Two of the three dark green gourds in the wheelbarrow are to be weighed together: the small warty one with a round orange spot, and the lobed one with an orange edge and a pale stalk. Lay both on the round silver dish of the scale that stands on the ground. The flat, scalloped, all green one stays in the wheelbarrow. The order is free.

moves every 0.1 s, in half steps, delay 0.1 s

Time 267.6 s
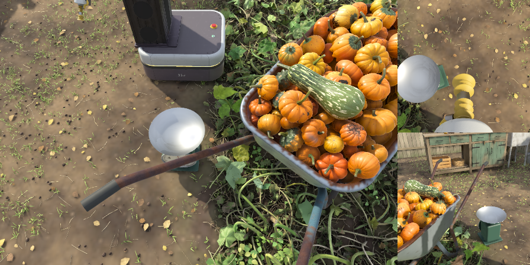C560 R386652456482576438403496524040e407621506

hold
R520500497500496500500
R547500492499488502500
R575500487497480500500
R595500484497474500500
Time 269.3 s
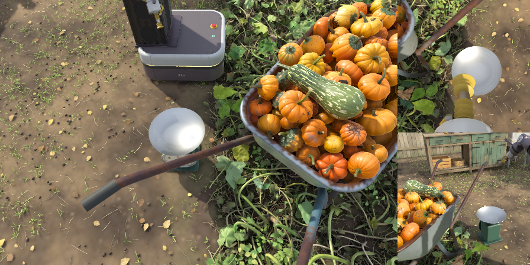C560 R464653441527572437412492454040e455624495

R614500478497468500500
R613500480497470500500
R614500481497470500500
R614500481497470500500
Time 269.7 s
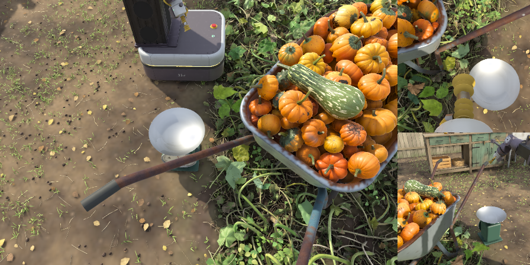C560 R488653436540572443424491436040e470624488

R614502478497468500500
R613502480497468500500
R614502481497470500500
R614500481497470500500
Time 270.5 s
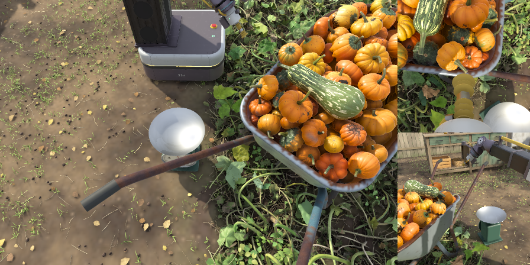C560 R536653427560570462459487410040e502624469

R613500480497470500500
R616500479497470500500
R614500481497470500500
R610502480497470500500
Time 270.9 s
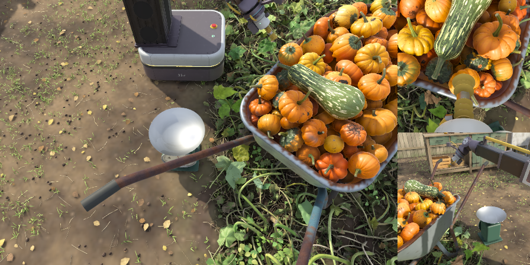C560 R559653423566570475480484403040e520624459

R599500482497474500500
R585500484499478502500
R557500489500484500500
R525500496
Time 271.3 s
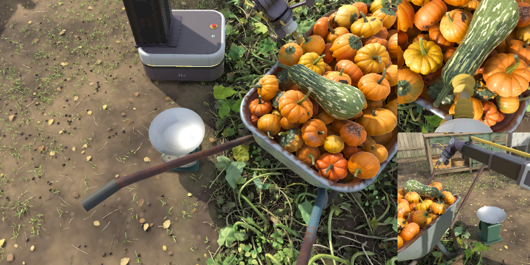C560 R577654419569571485496483401040e535624450

hold
hold
hold
R503508490496488509500
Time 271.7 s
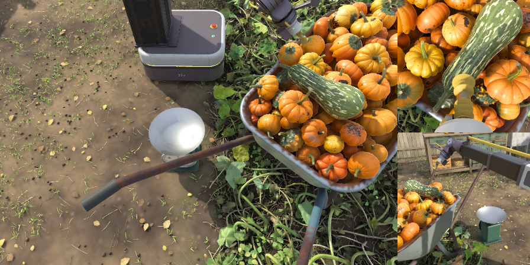C560 R577654419569571486497483401040e535624449

R506516482492476519500
R509518477491472523500
R508518479490472525500
R509518477490470525500
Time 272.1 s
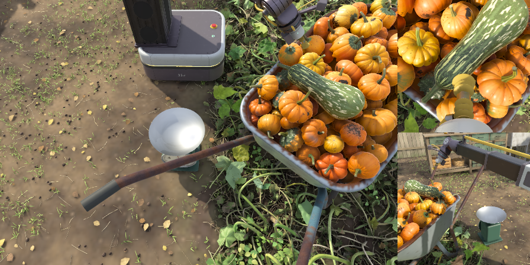C560 R579657415560579493517478404040e541623442

R509520477491470523500
R506520477491470523500
R506520477490472525500
R508518479490472525500
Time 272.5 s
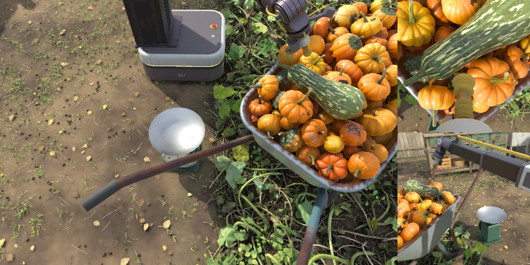C560 R580661410547588498540477412040e548622434

R508518479491472523500
R508520479491470523500
R508520479491470523500
R508520479490472525500
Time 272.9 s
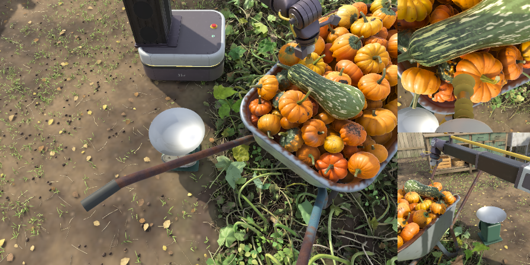C560 R582665406532595501562480424040e557623428

R505520479490472525500
R506522482491470523500
R506524482491470523500
R503526482491472523500
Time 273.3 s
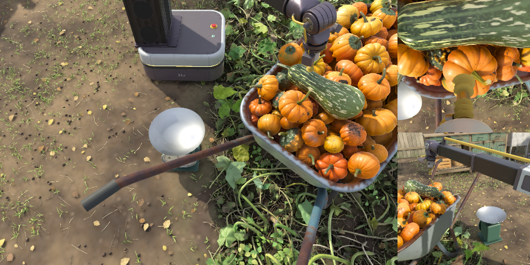C560 R583670402515599499579488440040e565625425

R502528484490472525500
R500532486490470525500
R499534487490470525500
R495534489491472523500
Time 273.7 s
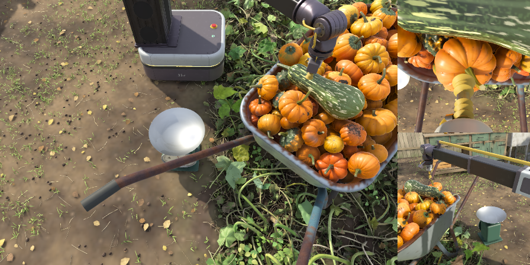C560 R583676399498600494591499458040e573631424

R494534491491472523500
R495536494491472523500
R496536495489472522500
R497520498492482514500
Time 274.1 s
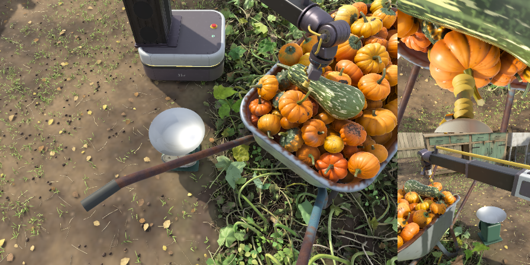C560 R582684397484598485597512477040e578638426

hold
R498500499
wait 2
R497514498502490501460
R493530495505480503500
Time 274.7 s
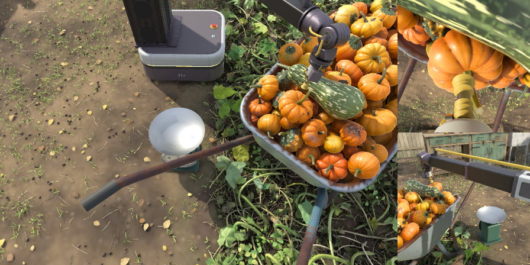C560 R582685397482597483597514480040e578640427

R493540493505474503500
R493538493505474503500
R492532494505478503500
R495526497502484504500
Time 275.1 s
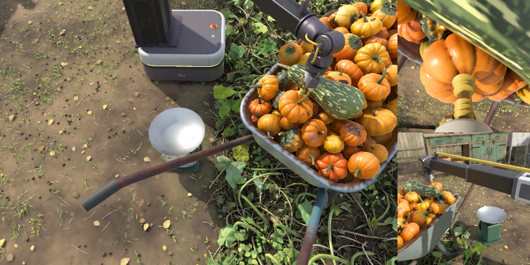C560 R580692396483597484598517498000e576647425

R498514499500490503500
hold
R498500499
R497492498
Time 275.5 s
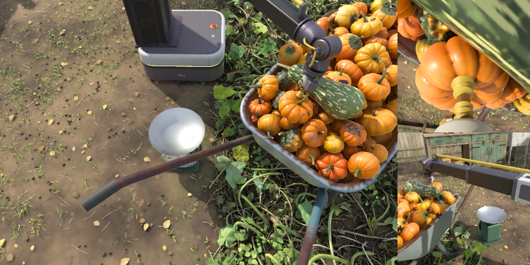C560 R580694395482597483598519504000e576648425

R496482499
R496474499
R493464500
R488458499
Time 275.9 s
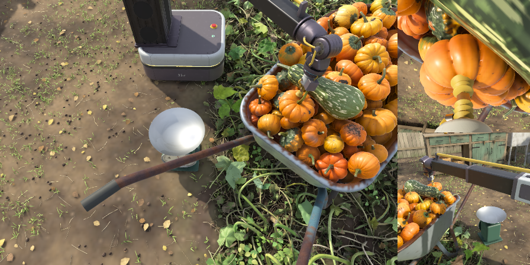C560 R579691395482597484598519504000e575644425

R484450501
R480448500
R477448501
R477450498
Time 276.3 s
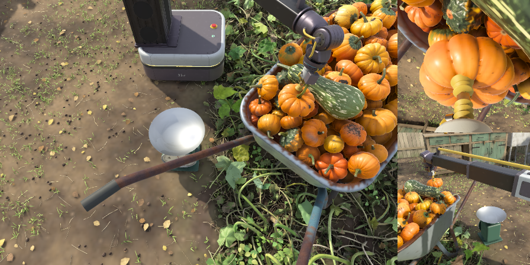C560 R575682395482597484598519504000e572636425

R486466500
R494486501
hold
R500496500
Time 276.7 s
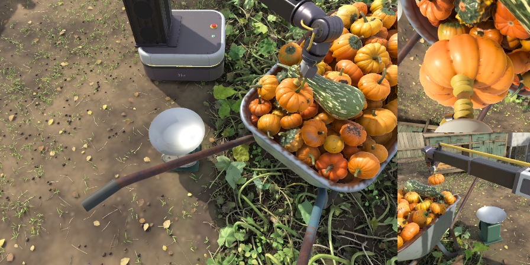C560 R573677395482597484598519504000e570632425

hold
R486496500498502499500
R463498500498504499500
R436498501498506499500
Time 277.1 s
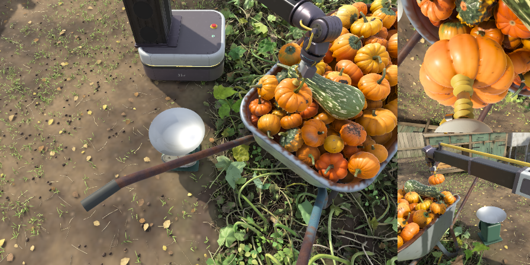C560 R569677395482597484598518503000e567632425

R416498501497508500500
R398498501496510499500
R390498503496510499500
R384500501497510500500
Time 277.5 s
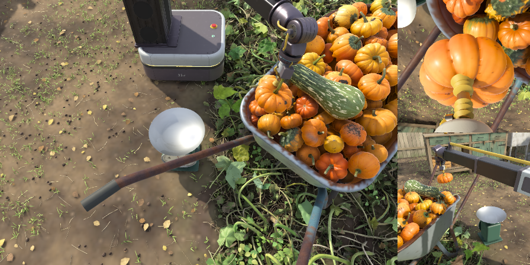C560 R550677395482597484598518496000e549633426

R384502501497510500500
R384510501497512498500
R386516502497512498500
R386522502497512500500
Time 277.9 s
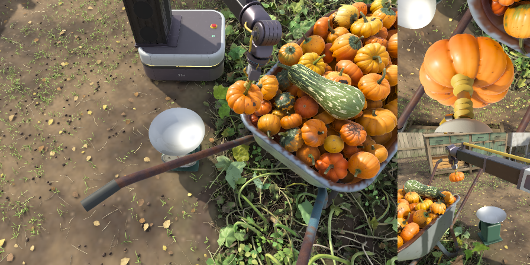C560 R525680395482597484598517488000e528635427

R387528503497512500500
R390536503496512499500
R393542502496512499500
R396546504496514499500
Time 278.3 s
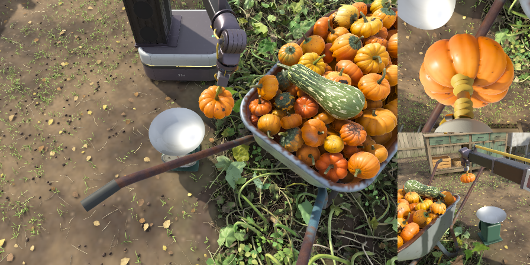C560 R503687396480597484596516479000e508642429

R396550504497514500500
R399550504497512500500
R397550503496512499500
R397550503497514498500
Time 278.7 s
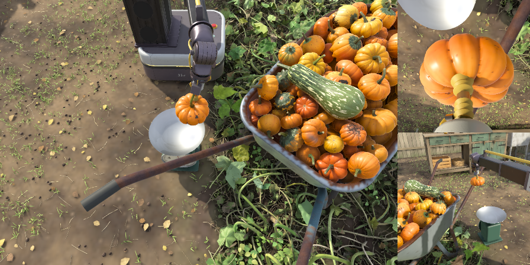C560 R481699397479597484594515470000e489652430

R399550504497514498500
R399552504497512500500
R399550504497512500500
R397550503497514500500
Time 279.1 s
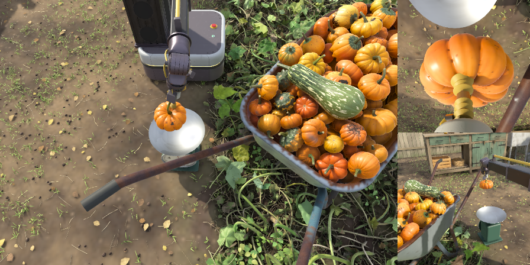C560 R460710398479597485591514461000e470662430

R397550503496514499500
R397550503496512499500
R396552504497512500500
R397550503497512500500
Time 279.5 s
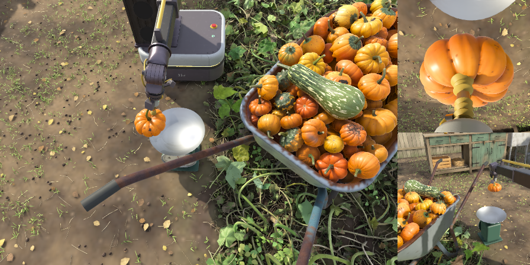C560 R438721399478597485587512452000e451672431

R399550504496514499500
R399552504496514499500
R399556504497514500500
R404560503497512500500
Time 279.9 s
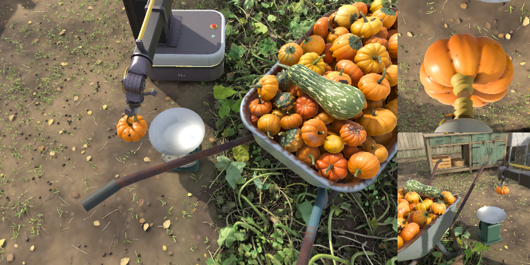C560 R417733400478596486582511444000e433683431

R409566504496512499500
R414572503496512499500
R417578502497514500500
R426584504497512500500
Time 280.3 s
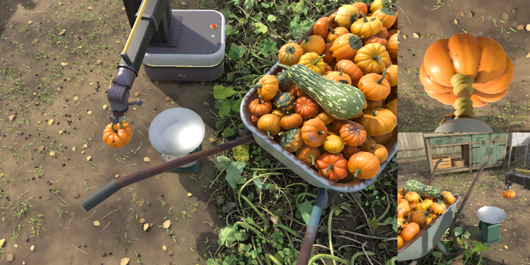C560 R398749400477596486576509436000e417697430

R433590504497510500500
R440594501497508500500
R447600502
R456604503500504500500
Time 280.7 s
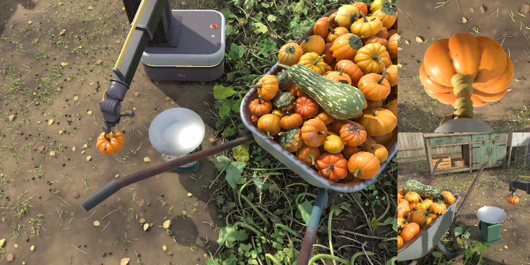C560 R385769401477596486573508432000e405715430

R464606502
R473610500497504500500
R479610502
R486612502499504502500
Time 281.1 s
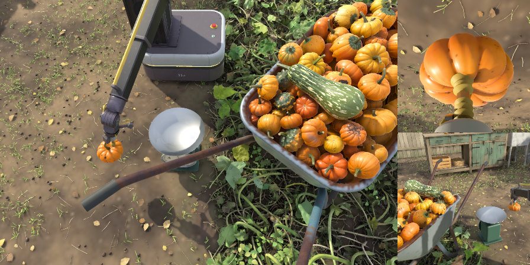C560 R379793401477596486571507430000e399737429

R490610500
R493612500498504499500
R493612500
R494604501497502500500
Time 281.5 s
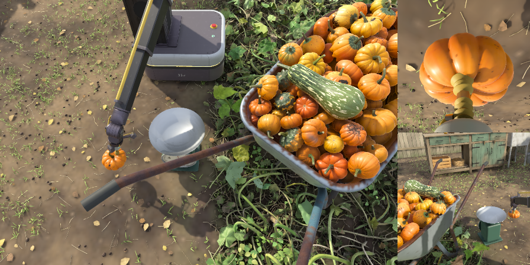C560 R377817401477596487569507428000e397759428

R494590501499502502500
R494572501
R496554502500502500500
R497538500
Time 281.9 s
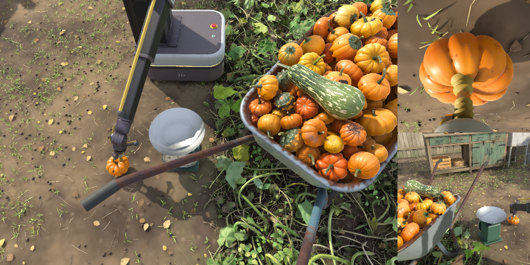C560 R376833401477596487568507427000e396774428

R499530502499502502500
R500518500
R500504500
hold
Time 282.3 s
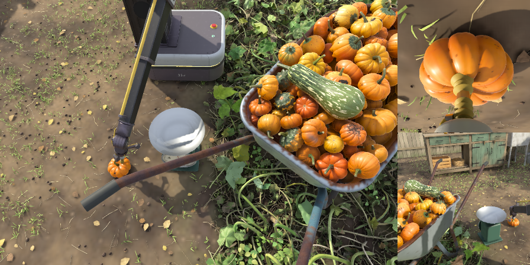C560 R376838402476596487568507427000e395779427

R500496500
hold
R500496500500500500530
R502486501
R505468503
R511446505
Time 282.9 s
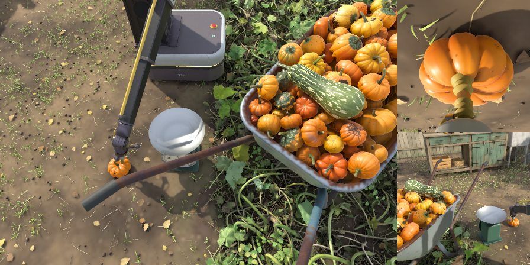C560 R376837402477596487568507427040e396776428

R514434508
R514414508500502497500
R514398505502506494500
R513390502501508491500
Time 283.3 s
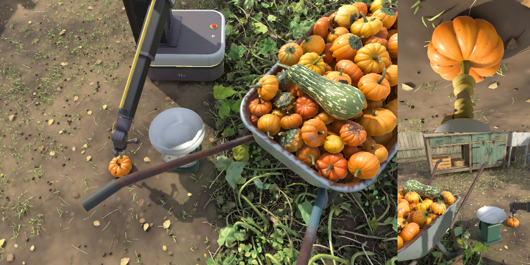C560 R379821403477597487567506426040e398760429

R512388501501508491500
R512386501501508491500
R510384500501508491500
R513384499503510490500
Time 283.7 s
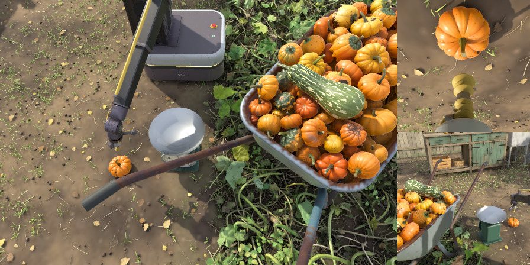C560 R381798403483598490563503422040e398738429

R514386500503510490500
R522390501503508490500
R528390503501508491500
R538392502501508491500
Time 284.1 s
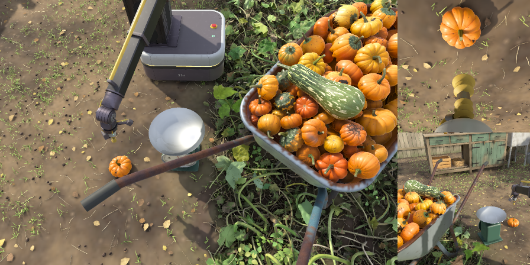C560 R385774403490599492558500418040e399716429

R547396504503508490500
R555402502503510490500
R562408503503510490500
R574410503503510490500
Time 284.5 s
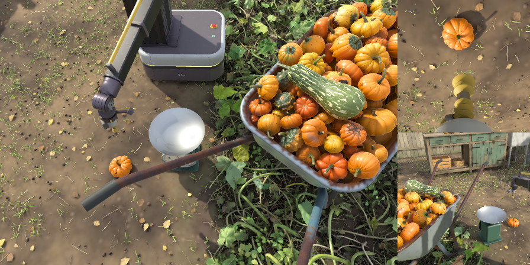C560 R395753404496600494552497415040e407697430

R578416504503510490500
R584424503503510490500
R588428504502510487500
R591432503502512487500
